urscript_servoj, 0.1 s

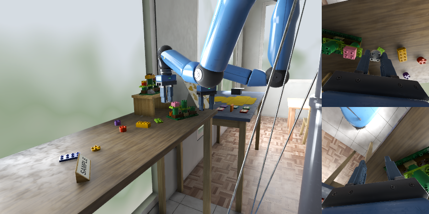R joints -10 -6 113 0 -107 44, 391 -160 962, 1 0 -100, 56 83 0, 50. L joints -23 19 94 0 -113 11, 504 38 1028, 0 1 -100, 20 98 1, 30. Torso joints 828. Base. Camera -88 787 1198, 63 -75 -21, -77 -64 -4
servoj([-0.1792, -0.1037, 1.9717, -0.0019, -1.8611, 0.7683]) # right
rq_move(120) # right
servoj([-0.4010, 0.3350, 1.6359, -0.0075, -1.9757, 0.1971]) # left
rq_move(173) # left
set_torso([0.828])
set_base([0.000, 0.000, 0.0000])

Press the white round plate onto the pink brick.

servoj([-0.1790, -0.1033, 1.9726, -0.0010, -1.8618, 0.7679]) # right
servoj([-0.4861, 0.3913, 1.5589, 0.0014, -1.9491, 0.2594]) # left
rq_move(255) # left
set_base([0.000, 0.000, 0.0001])
